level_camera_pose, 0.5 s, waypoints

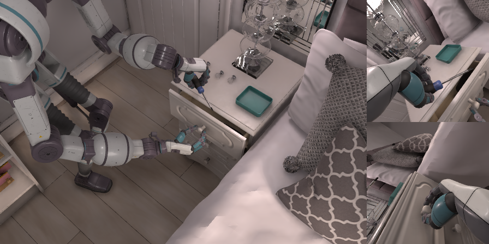R 32 1467 958, 66 0 75, 74 18 -65, 22, tips 22 36 153, 34 80 154, 9 77 154. L 28 1257 1073, 7 100 7, -89 10 -46, 25, tips 22 -33 153, 33 -77 154, 10 -80 154. Base. Camera 2018, -2 82 57, 100 3 0
R508867489566500575574518435022t500500500i500500500m500500500 L507814518507600507411510454025t500500500i500500500m500500500 B500500500

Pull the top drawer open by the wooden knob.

R485867462566500575574518435007t504537485i497482494m499484493 L505815503521598499403521507011t504462486i498518494m499517493
